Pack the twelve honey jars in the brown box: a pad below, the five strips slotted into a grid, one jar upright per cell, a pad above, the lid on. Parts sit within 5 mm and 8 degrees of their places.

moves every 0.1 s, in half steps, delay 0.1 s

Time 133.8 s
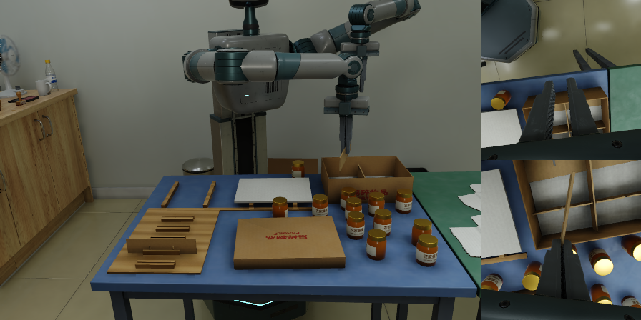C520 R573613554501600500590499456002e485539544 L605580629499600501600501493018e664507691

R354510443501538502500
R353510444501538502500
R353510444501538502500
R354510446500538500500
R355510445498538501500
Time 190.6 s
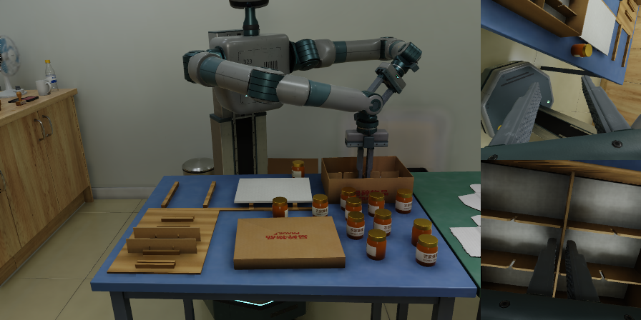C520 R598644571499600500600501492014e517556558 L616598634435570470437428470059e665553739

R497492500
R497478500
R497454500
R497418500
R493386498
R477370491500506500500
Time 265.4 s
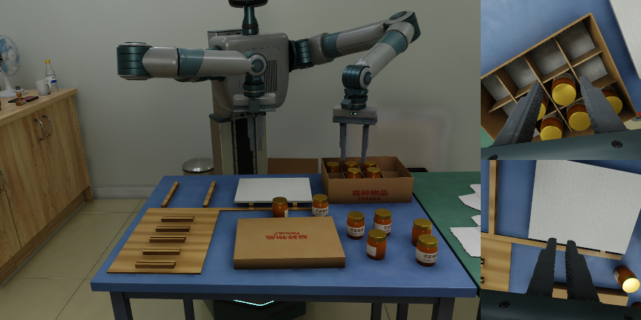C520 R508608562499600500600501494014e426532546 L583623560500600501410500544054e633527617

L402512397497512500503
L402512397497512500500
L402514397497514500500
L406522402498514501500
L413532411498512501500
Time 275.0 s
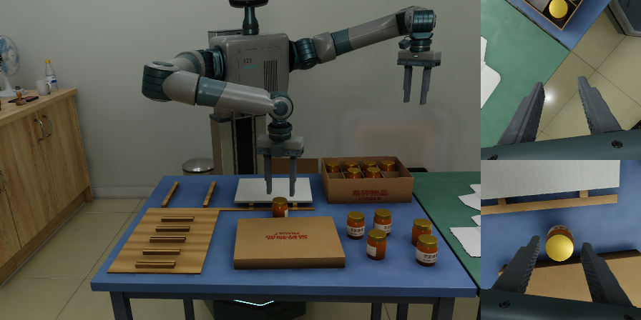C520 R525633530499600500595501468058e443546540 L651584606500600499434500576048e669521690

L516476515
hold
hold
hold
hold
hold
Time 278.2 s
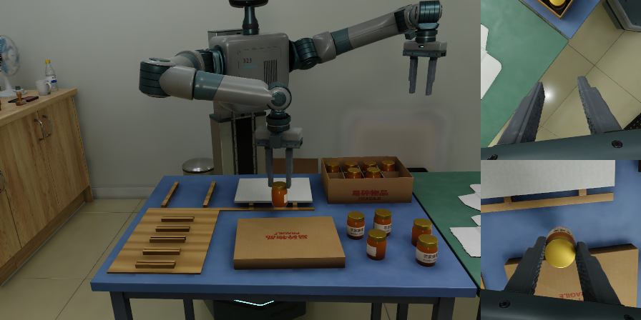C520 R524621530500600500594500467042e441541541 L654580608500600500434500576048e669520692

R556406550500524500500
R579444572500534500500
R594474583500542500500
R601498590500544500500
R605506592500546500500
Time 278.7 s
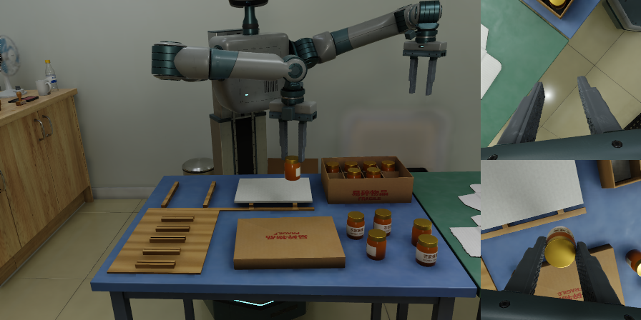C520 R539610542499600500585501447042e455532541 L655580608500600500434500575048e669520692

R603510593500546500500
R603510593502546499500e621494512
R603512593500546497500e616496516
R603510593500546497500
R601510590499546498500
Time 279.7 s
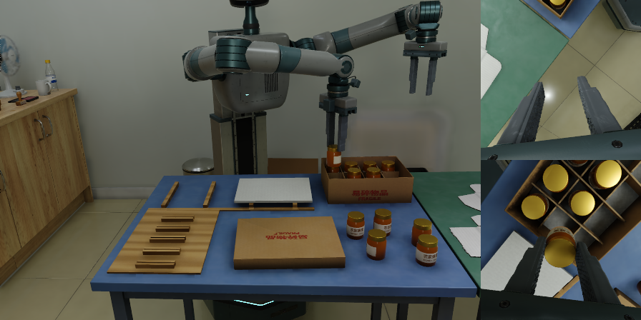C520 R575614573499600501545501411042e495532548 L655580608500600500434500575048e669520692

hold
hold
hold
R497506500
R496522501
R496548501
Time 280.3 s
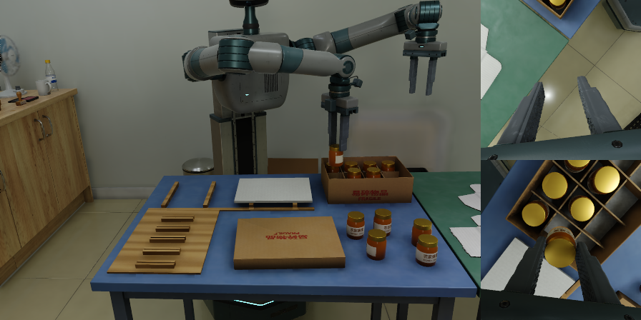C520 R576615574500600501544501410042e496533548 L655580608500600500434500576048e669520692

R496572501
R497590503
R497594503e516558500
R497580503e514548501
R497556503499500498500
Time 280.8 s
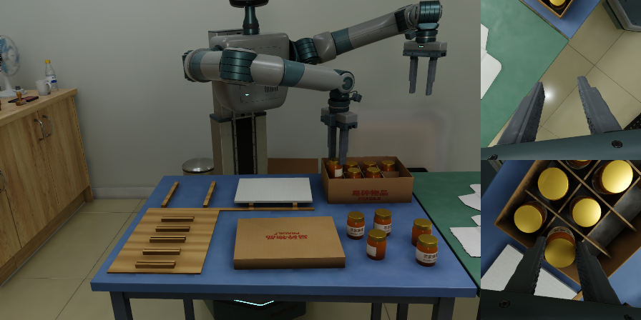C520 R576631574500600501544501410042e498542548 L655580608500600500434500576048e669520692

R497532503
hold
hold
hold
R497498500500500500510
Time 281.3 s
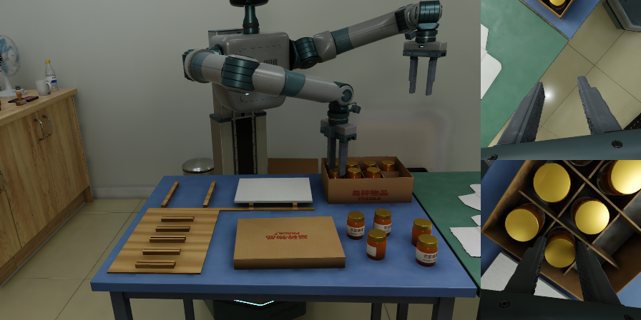C520 R576636574500600501544501410042e498545548 L655580608500600500434500575048e669520692

R497498500500500500505
hold
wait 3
R497496503
R497484503
R497464503
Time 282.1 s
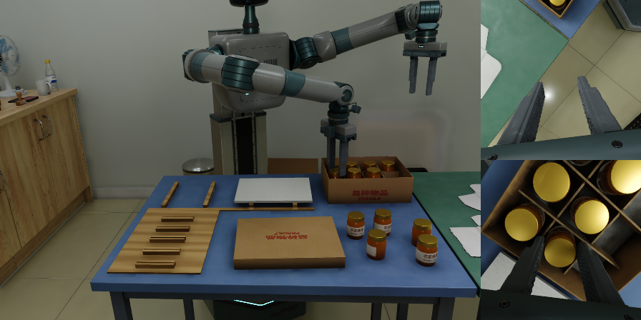C520 R576636574500600501544501410047e498545548 L655580608500600500434500576048e669520692

R498432501
R498406501
R498406501
R496424501
R498452501
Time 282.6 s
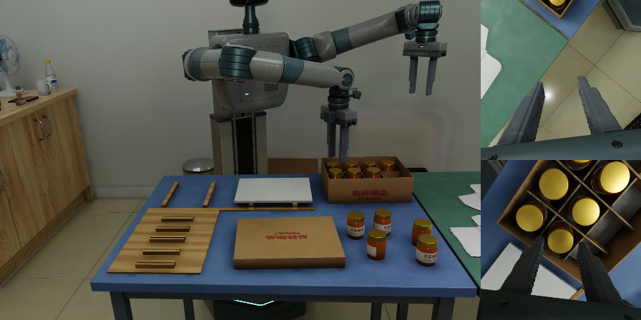C520 R576621574500600500544500410047e496536548 L654580608500600500434500576048e669520692

R497476500
hold
hold
hold
B501501497
B504504487
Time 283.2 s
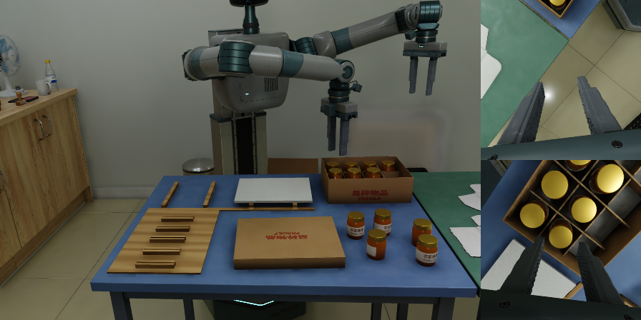C520 R576618574500600500544500410047e496534548 L654580608500600500435500576048e669520691

B509508472
B514513457
B519517445
B522520436
B525521428
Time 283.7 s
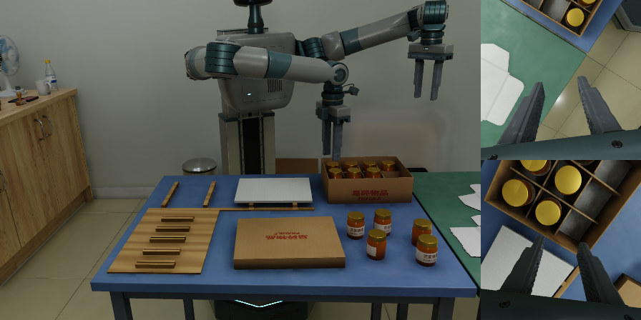C520 R566619559500600501529501404047e483534547 L649580580500600500447500585048e677520661

B526522424
B526522423
L496496501 B525521426
B523519431
B520517439
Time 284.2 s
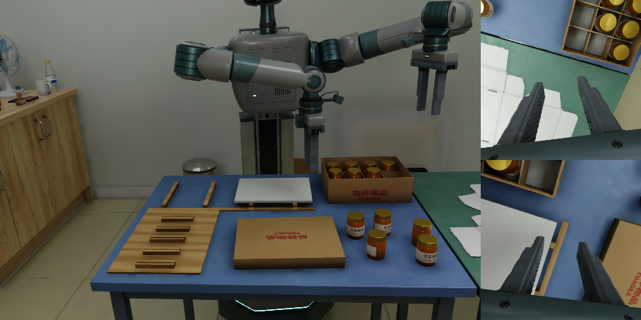C520 R545619539500600501503501400047e461534549 L631580538500600500472500596048e678520608

B516515450
B512511464
B507506479
hold
hold
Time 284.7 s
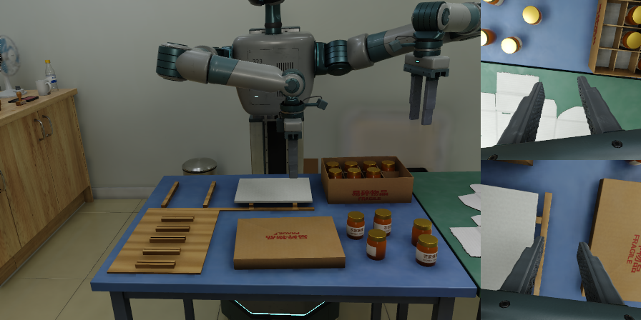C520 R534619533500600501491501400047e452534552 L619580521500600500483500599048e674520586

hold
hold
hold
hold
hold
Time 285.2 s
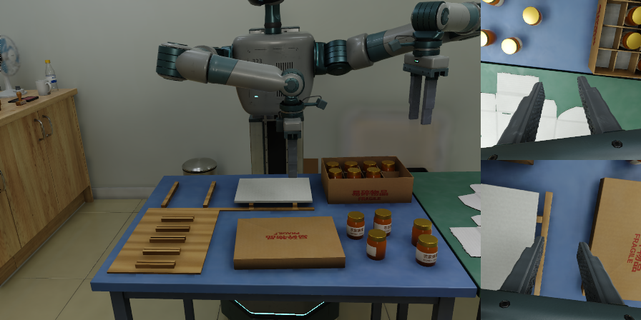C520 R534619533500600501492501400047e453534552 L619580521500600500483500599048e674520586

hold
R483496504 L492510499500496500500
R463492506 L482526491500490500503
R429488506 L466556479500482500500
R397482509 L451578468500474500500
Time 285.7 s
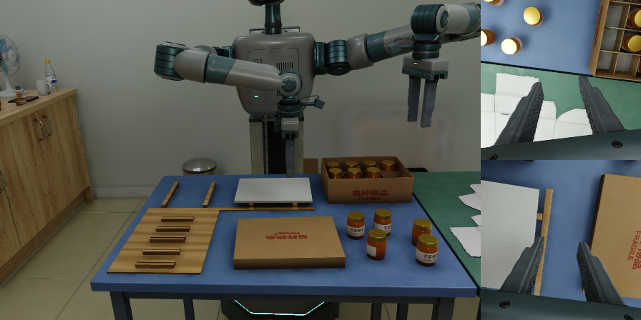C520 R530618533500600500492500400047e448534553 L617584520500600500479500598051e673520584

R373478511 L441598461500466500500
R360476512500498500500 L435608458500462500504e451522434
R356476513 L434614456498460501500e446526430
R356476513 L434616456497462500500
R357476514e381488564 L434616456497462500500
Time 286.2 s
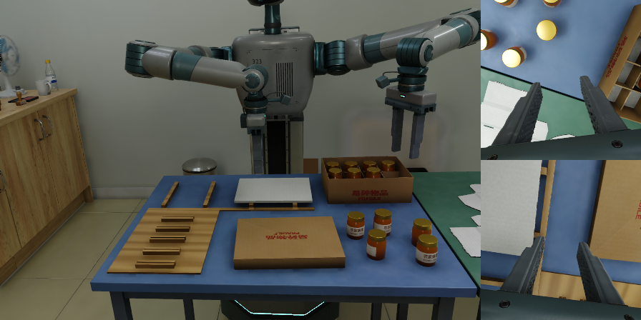C520 R504614535501600500492500400047e424531562 L605605511500600501455499589055e664525571

R357476514e387486570 L434616456497462500503
R359476513 L439616460498464501500
R366476512500498500500 L447614466498468501500
R388480511 L464594476498478501500
R418484509 L478570487
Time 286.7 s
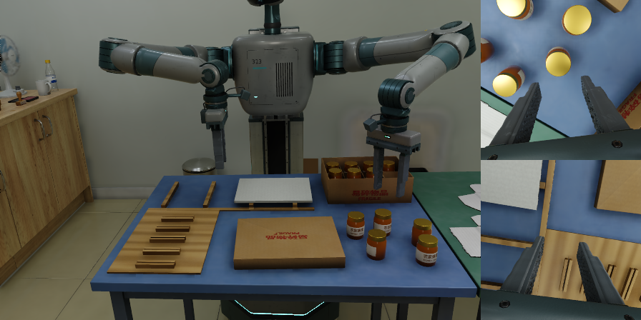C520 R477609537501600500493500400047e402530576 L594628503500600501436499577058e653534559

R453490506 L490540495
R477494504500500503500 L497520500
hold
hold
hold
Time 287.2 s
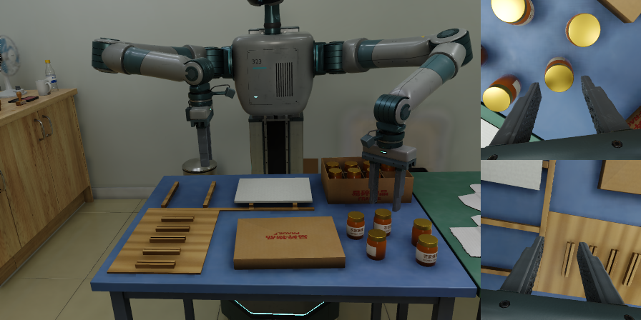C520 R471608537500600500493500400047e397530580 L593633502500600500434500575058e652537558

hold
L500510503
L501522502
L501532502
L500534500e488516489
L498526501
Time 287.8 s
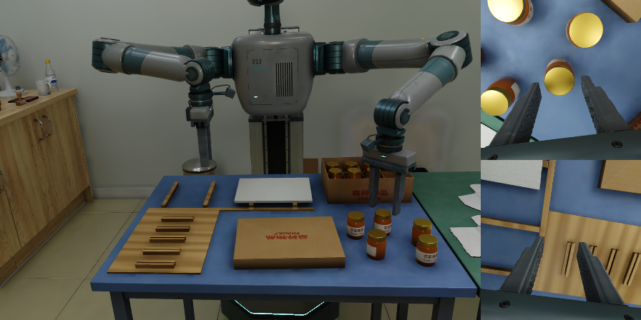C520 R471608537500600500493500400047e398530580 L593638502500600500434500576058e651539557

hold
R500500503
L500500503500500500473
hold
hold
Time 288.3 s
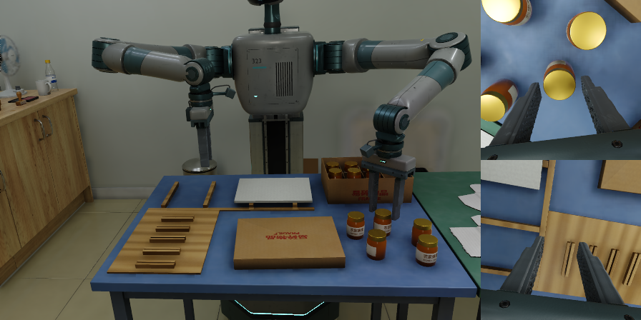C520 R471608537500600500493500400047e398530580 L593640502500600500434500576043e651539556

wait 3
L501482502
L501464502
L500426500
L497396503
L497370508e506438516
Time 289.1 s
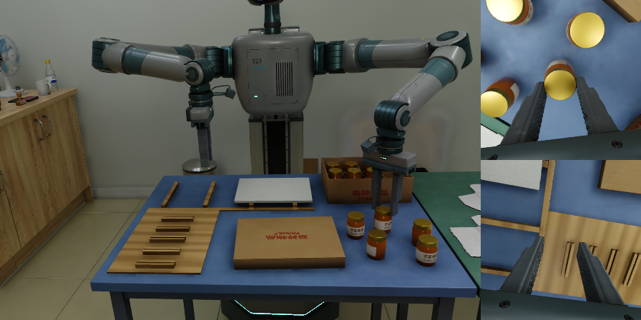C520 R471609537500600500493500400047e398530580 L593634502500600500434500575043e652536558

L494364518e506432519
L485382547
L475410579
L464450609
L459482627
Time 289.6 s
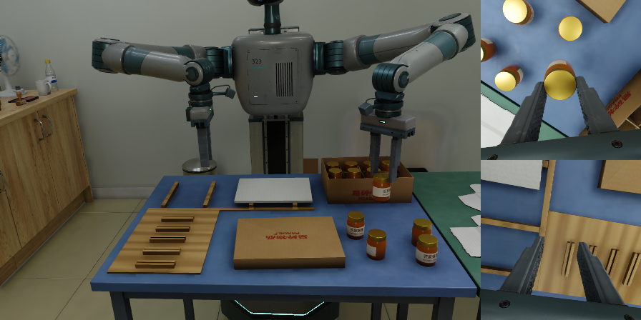C520 R471608537500600500493500400047e398530580 L590611510500600500434500576043e656524564

L457502634
L455512638e509492511
L454512637
L455514638
L455514635
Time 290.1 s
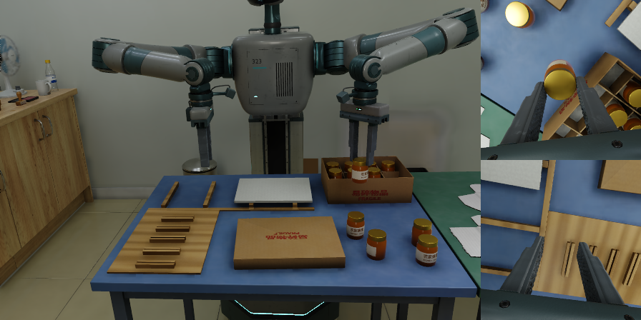C520 R471608537500600500493500400047e398530580 L582612535500600499435501576043e658522566

L458514630e484496487
L466510605e480492486
L475506579
L485502547
hold
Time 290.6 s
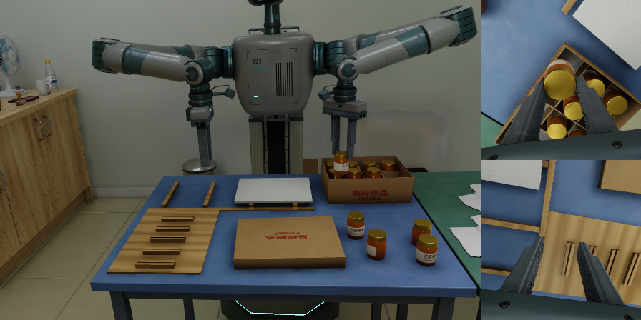C520 R471609537500600500493500400047e398530580 L575614557500600500434500576043e655521564

hold
hold
hold
L498508501
L498524501
L500550503
